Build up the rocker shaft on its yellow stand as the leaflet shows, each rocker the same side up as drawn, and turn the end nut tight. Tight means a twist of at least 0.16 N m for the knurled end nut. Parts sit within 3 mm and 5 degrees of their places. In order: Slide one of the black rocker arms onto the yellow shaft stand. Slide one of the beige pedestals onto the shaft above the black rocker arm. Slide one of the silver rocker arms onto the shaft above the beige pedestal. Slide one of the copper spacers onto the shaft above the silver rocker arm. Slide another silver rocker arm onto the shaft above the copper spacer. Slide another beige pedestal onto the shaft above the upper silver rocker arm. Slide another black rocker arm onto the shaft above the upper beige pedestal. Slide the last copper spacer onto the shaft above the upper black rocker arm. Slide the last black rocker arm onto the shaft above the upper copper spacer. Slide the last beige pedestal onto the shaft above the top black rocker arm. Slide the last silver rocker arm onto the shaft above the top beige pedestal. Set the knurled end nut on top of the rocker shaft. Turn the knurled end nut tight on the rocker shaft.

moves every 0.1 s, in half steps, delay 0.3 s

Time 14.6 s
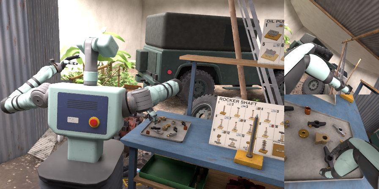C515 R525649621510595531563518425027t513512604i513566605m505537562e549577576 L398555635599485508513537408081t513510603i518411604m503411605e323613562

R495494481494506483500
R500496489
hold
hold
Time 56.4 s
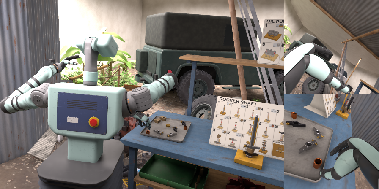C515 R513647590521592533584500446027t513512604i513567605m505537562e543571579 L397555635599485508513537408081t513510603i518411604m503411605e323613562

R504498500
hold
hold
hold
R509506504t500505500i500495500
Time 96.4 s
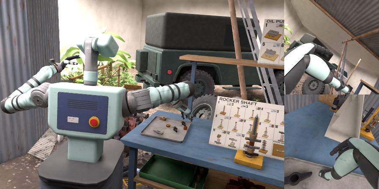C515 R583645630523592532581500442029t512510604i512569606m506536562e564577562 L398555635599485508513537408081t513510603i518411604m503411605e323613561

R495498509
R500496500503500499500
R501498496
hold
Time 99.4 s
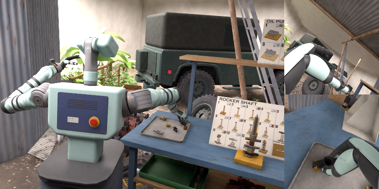C515 R582658645521592533584500446012t512520604i513553605m506537554e551590574 L398555635599485508513537408081t513510603i518411604m503411605e323613561

R524430466502486507500
R536420452502476511500
R542416446503468514500
R544414442503464514500
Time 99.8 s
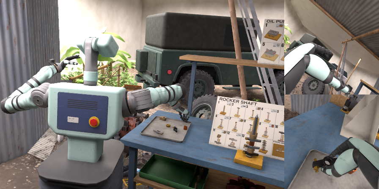C515 R585647641517592534587502451012t513521604i513553605m506538553e559580567 L398555635599485508513537408081t513510603i518411604m503411605e323613561

R542418441503466514500
R539422438504468512500
R534430428503476510500
R530440417505486504500
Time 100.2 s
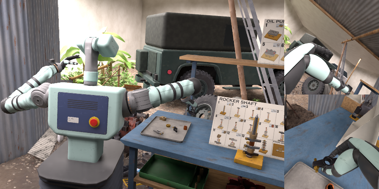C515 R592631630501592539595511472012t513521604i513553605m506538553e570570551 L398555635599485508513537408081t513510603i518411604m503411605e323614561

R521464407504496495500
R513486400504504484500
R508506396505502476500
R507516398504494472500
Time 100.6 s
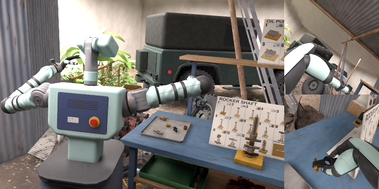C515 R599618614491591541598515487012t513521604i513553605m506538553e576563528 L398555635599485508513537408081t513510603i518411604m503411605e323614562

R512516408504476472500
R514512420501458475500
R517506429500452478500e469492409
R522500438498450482500
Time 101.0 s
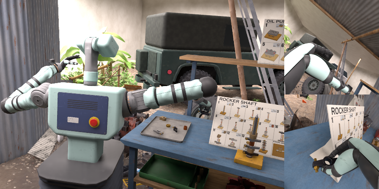C515 R602620592507589545599497490012t513521604i513553605m506538553e576560506 L398555635599485508513537408081t513510603i518411604m503411605e323614562

R525494445497448486500
R528488451496446488500
R529484453497446490500
R534476455497448490500
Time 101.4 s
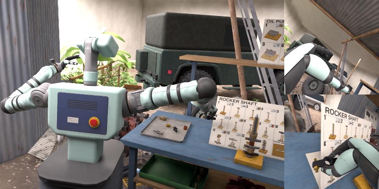C515 R606621578504588547594481527012t513521604i513553605m506538553e569558486 L398555635599485508513537408081t513510603i518411604m503411605e323614562

R539468459497450490500e483422560
R537468465497450492500e496452561
R542462458493450497500
R555452453492452499500
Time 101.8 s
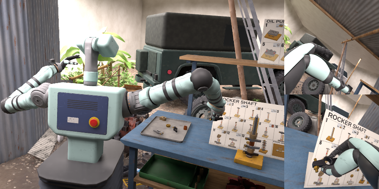C515 R613618567493590544574475562012t513521604i513553605m506538553e562548483 L398555635599485508513537408081t513510603i518411604m503411605e323614562

R560446446490466503500
R562440445489484506500
R559442448490510509500
R553448452491536512500
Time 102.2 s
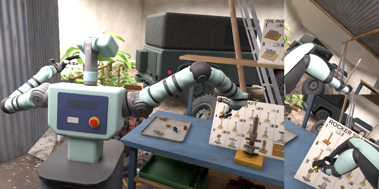C515 R623609558481592533546479586012t513521604i513553605m506538553e563542494 L398555635599485508513537408081t513510603i518411604m503411605e323613562

R543456456493550512500
R532464461496554511500
R530470462496554509500
R529474458496554509500
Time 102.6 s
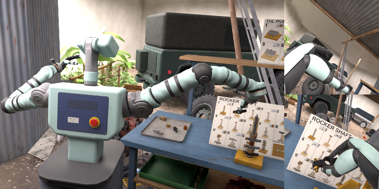C515 R636598546477593529559490580012t513521604i513553605m506538553e566544498 L398555635599485508513537408081t513510603i518411604m503411605e323613562

R532476450497544507500
R534478445499530504500
R530484451499516502500
R519490467499504502500
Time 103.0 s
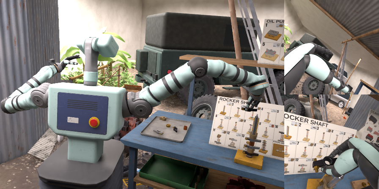C515 R643592537482592534586498551012t513521604i513553605m506538553e562538500 L398555635599485508513537408081t513510603i518411604m503411605e323613562

R509494482
hold
R498494499501500498500
hold
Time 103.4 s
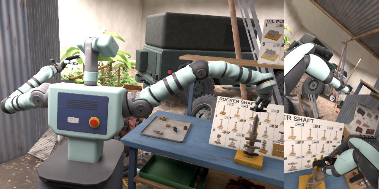C515 R649590528483592535591501542012t513521604i513553605m506538553e564541500 L398555635599485508513537408081t513510603i518411604m503411605e323614562

hold
hold
hold
R496498499
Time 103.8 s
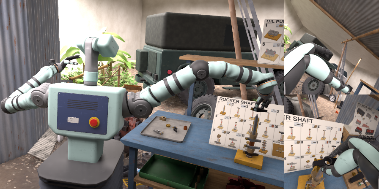C515 R649590528483592535591500542012t513521604i513553605m506538553e564541500 L398555635599485508513537408081t513510603i518411604m503411605e323614562

hold
hold
R496502499497502501500e498500495
R496510499497506501500
R498516499498508499500
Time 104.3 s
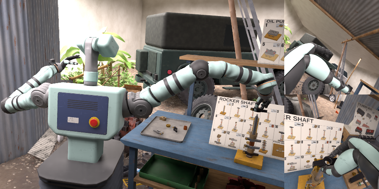C515 R649590529483592535591500542012t513521604i513553605m506538553e564541500 L398555635599485508513537408081t513510603i518411604m503411605e323614562

R498520499498506499500
R499520497
R499522497
R498532499
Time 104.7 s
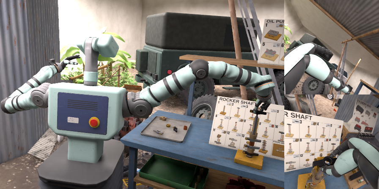C515 R649593529485593534592501538012t513521604i513553605m506538553e564541500 L398555635599485508513537408081t513510603i518411604m503411605e323614562

R499542497
R497556497
R496566499
R496568499
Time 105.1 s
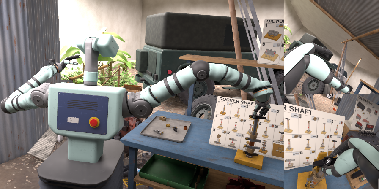C515 R649601529485593534592501538012t513521604i513553605m506538553e565542500 L398555635599485508513537408081t513510603i518411604m503411605e323614562

R497560497
R497540497
R496518499
hold
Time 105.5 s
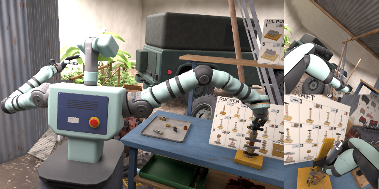C515 R649616529485593534592501538012t513521604i513553605m506538553e568547499 L398555635599485508513537408081t513510603i518411604m503411605e323614562

R496496499
hold
hold
R497498497t500507498i501493498
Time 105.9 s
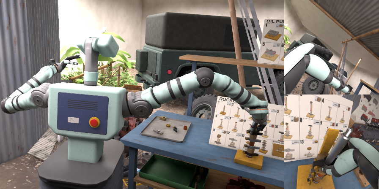C515 R649620529485593534593501538012t513521604i513553605m506538553e569549499 L398555635599485508513537408081t513510603i518411604m503411605e323614562

Rt500501500i500499500
R498498499t500499500i500501500
Rt500498500i500501500
Rt500498500i500502500
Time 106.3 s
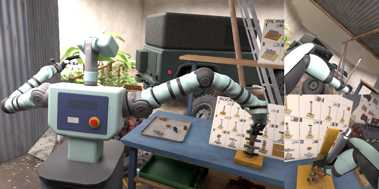C515 R649620529485593534593501538013t513521604i513554606m506538553e569549499 L398555635599485508513537408081t513510603i518411604m503411605e323614562

Rt500497500i500503500
R499490497t500492500i500511500m500499503
R499478497t500492500i500515499m500500505
R498460499t500495500i500510499
R496444499500500500500i500503500m499500505
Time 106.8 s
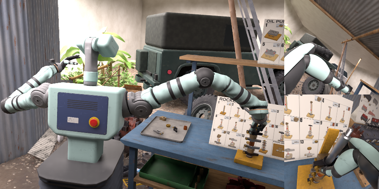C515 R649621529485593534593501538016t512518604i513556606m506538553e569549500 L398555635599485508513537408081t513510603i518411604m503411605e323614562

R497432497m499499504
R498424499m499499504
R497422501m500500502
R492426505500498500500e482478497
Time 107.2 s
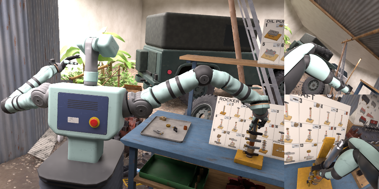C515 R649611529485593534593501538029t512511604i512568605m505537559e566545500 L398555635599485508513537408081t513510603i518411604m503411605e323613562

R473444530503488497500
R454466559505476491500
R443482576508466486500
R440494584511460483500
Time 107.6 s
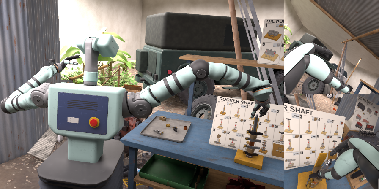C515 R648597530485593534592501538028t512511604i513567606m505537562e564541500 L398555635599485508513537408081t513510603i518411604m503411605e323614562

R439502586511458478500
R440504584509456476500
R439506586510456474500
R437510585509458471500
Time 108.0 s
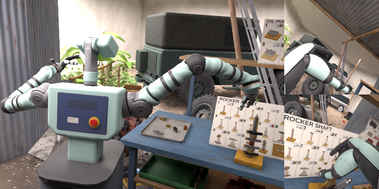C515 R637593546486593535580490559028t512511604i513567606m505537562e558535498 L398555635599485508513537408081t513510603i518411604m503411605e323613562

R434520582505462470500
R432530577503464469500
R433542568503468471500e520522497
R435556558500472472500e523528500
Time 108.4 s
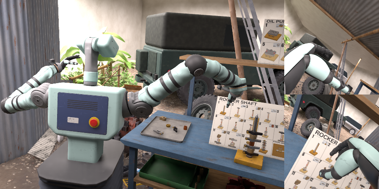C515 R622595567495593537550470581028t512511604i513567606m505537562e558537493 L398555635599485508513537408081t513510603i518411604m503411605e323613562

R438568545499476474500e529540496
R440576533498478478500
R445584520498480484500
R450590513499478491500
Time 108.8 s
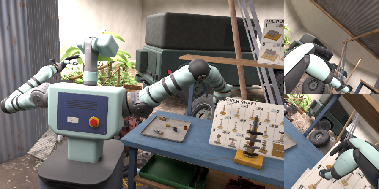C515 R610605581506593537525462589028t512511604i513567606m505537562e562541493 L398555635599485508513537408081t513510603i518411604m503411605e323613562

R451590509501474496500
R453590510503470503500
R457586516505462510500
R461576523506456517500
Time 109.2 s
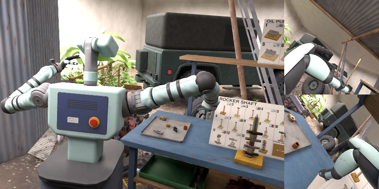C515 R598624586511592538505461592028t512511604i513567606m505537562e570554491 L398555635599485508513537408081t513510603i518411604m503411605e323614562

R470550544500460528500
R483524562489470534500
R496500567474494533500
R508480563461516528500
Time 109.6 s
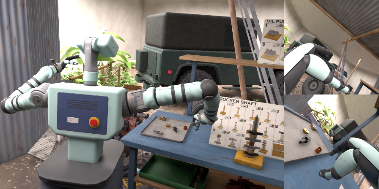C515 R587645592489590542480457588028t512511604i513567606m505537562e577566510 L398555635599485508513537408081t513510603i518411604m503411605e323613562

R512476558458528520500
R513482556458532514500e486482570
R507494559463526512500
R500506560469516507500
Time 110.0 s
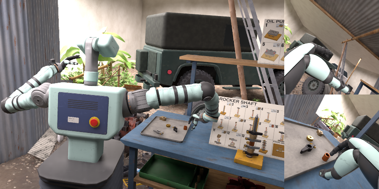C515 R586645605467591525485469594028t512511604i513567606m505537562e578569522 L398555635599485508513537408081t513510603i518411604m503411605e323613562

R495512545481506504500
R494510528
R496504509500500500500
R498498499
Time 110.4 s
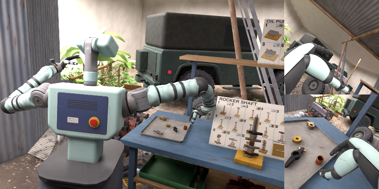C515 R587645619461592503504499600028t512511604i513567606m505537562e573568542 L398555635599485508513537408081t513510603i518411604m503411605e323613562

hold
hold
R489506502t500503500i500497500
R481516505t500505500i500495500
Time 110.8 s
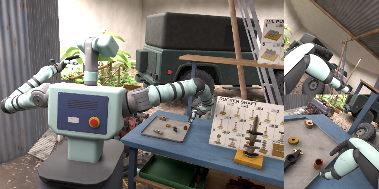C515 R587647621461592502504500600028t512511604i513567606m505537562e573569544 L398555635599485508513537408081t513510603i518411604m503411605e323613562

R479528505i500495500
R480538503t500505500i500494500
R487534501t500504500i500494500
R494524500t500504500i500494500
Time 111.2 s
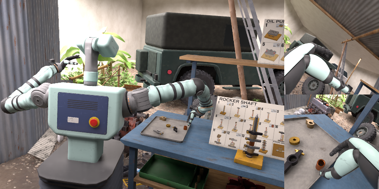C515 R584650622461592502504500600024t512514604i513564606m505537562e572571546 L398555635599485508513537408081t513510603i518411604m503411605e323613562

R499510497t500504500i500494500
R499500497500500500500t500504500i500494500
Rt500504500i500493500
Rt500504500i501493500
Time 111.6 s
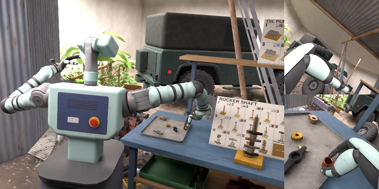C515 R582657623461592502504500600017t513518604i513558606m505537562e572574547 L398555635599485508513537408081t513510603i518411604m503411605e323613562

Rt500502500i500496499
Rt500507498i501493497m500500499
Rt501512497i502489496m500500497
Rt501514496i502488496
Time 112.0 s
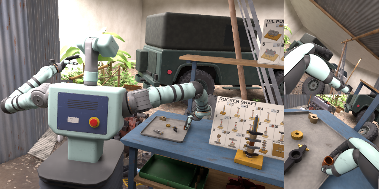C515 R582657623461592502504500600011t513521605i513553606m505537562e572574547 L398555635599485508513537408081t513510603i518411604m503411605e323613562

Ri502487496m500500497
Rm500500497
R499494497
R501488498m500500497
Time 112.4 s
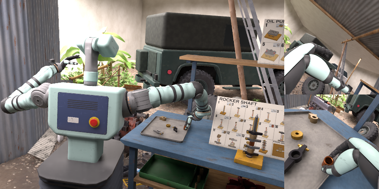C515 R582657623461592502504500600009t513522604i513552605m505537560e572574547 L398555635599485508513537408081t513510603i518411604m503411605e323613562

R501478498
R501458496503502499500
R502442494510506497500m500500498
R500434500524514492500
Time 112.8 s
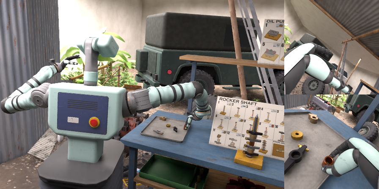C515 R582657623461592502504500600009t513522604i513552606m505537557e572574547 L398555635599485508513537408081t513510603i518411604m503411605e323613562

R501436503537522487500
R514442491533532481500m500501498
R532450474520542476500
R542454452507546477500e505484420
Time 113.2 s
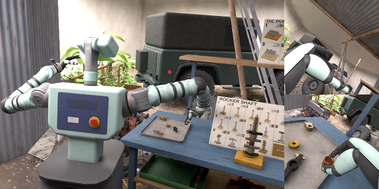C515 R582646623464592513510490599009t513522604i513552606m505537555e574567539 L398555635599485508513537408081t513510603i518411604m503411605e323613562

R549454435498548482500
R549458424492548486500
R548456420489544489500
R547454417488540493500
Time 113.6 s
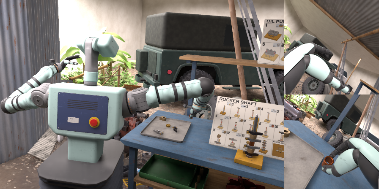C515 R590634619488593536535470589010t513522604i513552606m505538553e577564520 L398555635599485508513537408081t513510603i518411604m503411605e323614562

R543456416487538499500
R538454414490534505500
R534448412492532510500
R531446413492530516500
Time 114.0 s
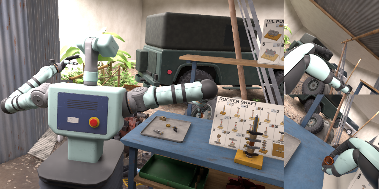C515 R601625601507595530561472575010t513522604i513552606m505538553e576563502 L398555635599485508513537408081t513510603i518411604m503411605e323614562

R529444415494526521500
R527442414496526526500e476502450
R528440412501526530500e477508455
R533440414505532532500
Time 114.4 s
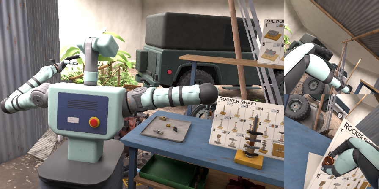C515 R608615582506598521579483559010t513522604i513552606m505538553e571564487 L398555635599485508513537408081t513510603i518411604m503411605e323614562

R542444418508538529500
R554452422510544519500
R564462428509552510500
R568470436508556501500e495494496
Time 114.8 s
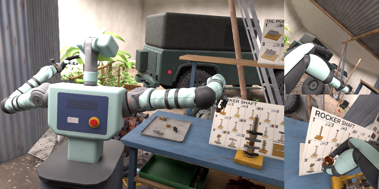C515 R615601560486596524593504537010t513522604i513552606m505538553e564564474 L398555635599485508513537408081t513510603i518411604m503411605e323614562

R570474441507556492500e498496499
R572478442504556489500e500490504
R570480441502556488500e504486512
R562480445501550487500e505486515
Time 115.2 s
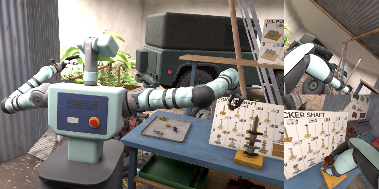C515 R627595547489593534599510505010t513522604i513552606m505538553e563563472 L398555635599485508513537408081t513510603i518411604m503411605e323614562

R554482448500542489500
R539486461500530494500
R522488476500518496500
R509492487
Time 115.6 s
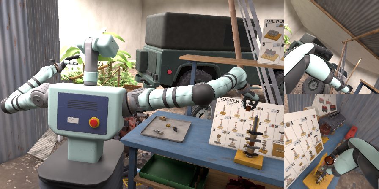C515 R644590533512592536593502463010t513522604i513552606m505538553e563560475 L398555635599485508513537408081t513510603i518411604m503411605e323614562

R502496494501504498500
hold
hold
hold
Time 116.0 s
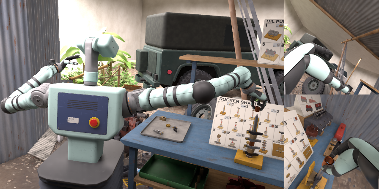C515 R648589529518592534588501453010t513522604i513552606m505538553e563559476 L398555635599485508513537408081t513510603i518411604m503411605e323613562

hold
R500504496
R501512496
R501518498
R499522497
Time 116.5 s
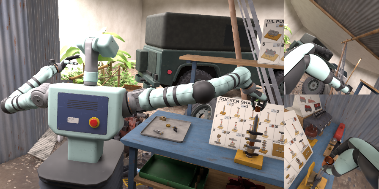C515 R648589529519592534588500452010t513522604i513552606m505538553e564559476 L398555635599485508513537408081t513510603i518411604m503411605e323614562

R499524497
R499528497
R497542497e502516494
R497558497e504520495
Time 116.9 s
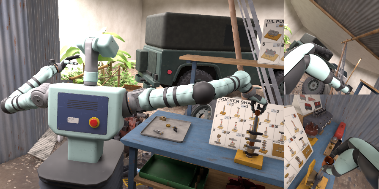C515 R649594529519592534588500452010t513522604i513552606m505538553e564560475 L398555635599485508513537408081t513510603i518411604m503411605e323614562

R499568497e505518498
R498568499e504516500
R498546499e504510501
R499520497e502506501
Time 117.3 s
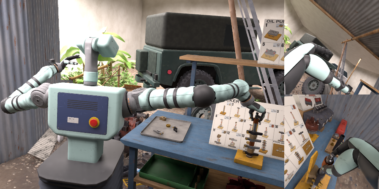C515 R649606528519592534587500452010t513522604i513552606m505538553e564563474 L398555635599485508513537408081t513510603i518411604m503411605e323614562

R497504497
hold
hold
Rt502513497
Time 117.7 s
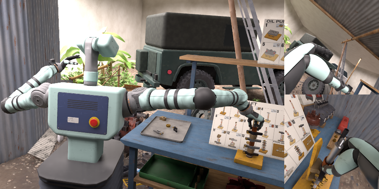C515 R649615528519592535588500452010t512522604i513552606m505538553e565565475 L398555635599485508513537408081t513510603i518411604m503411605e323614562

Rt502510498i502490497
R499498497t501503499i501497499
Rt500499500i500501500
R498498499t499499500i499501500
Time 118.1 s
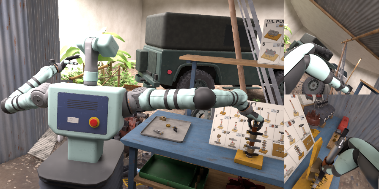C515 R649615528519592534588500452010t513522604i513552606m505538553e565565475 L398555635599485508513537408081t513510603i518411604m503411605e323614562

Rt499498500i499502500
Rt500498500i500502500
R499496497t500495500i500507500m500500501
R499488497t500490500i500512500m500501503
R499478497t500490500i500512500m500499505
R499462497t500494500m500500505
